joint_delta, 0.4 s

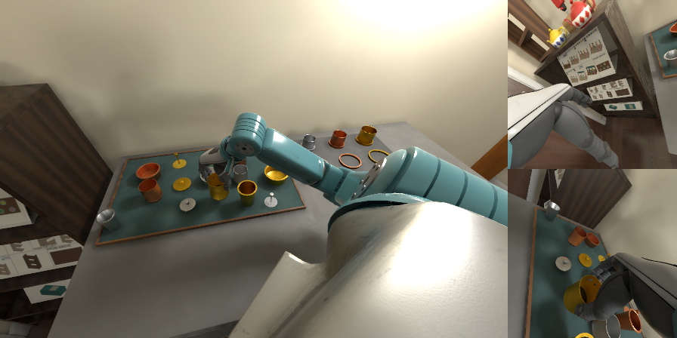R joints 18 42 -5 131 36 -91 26, 451 -296 898, 0 0 -100, 100 8 0, 51, tips 16 12 124, 21 78 126, 4 78 126. L joints 117 61 -103 120 66 -69 64, 516 257 1015, 0 0 -100, -100 0 0, 96, tips 15 12 123, 21 -106 124, 4 -106 125. Torso joints 272. Base. Head -52 45. Camera 132 -64 1329, 44 -55 -71, -79 -62 0

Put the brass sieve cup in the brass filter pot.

R542520534526545429530485t501517498i500489499m500493499 L500500500501500500500500 E500500
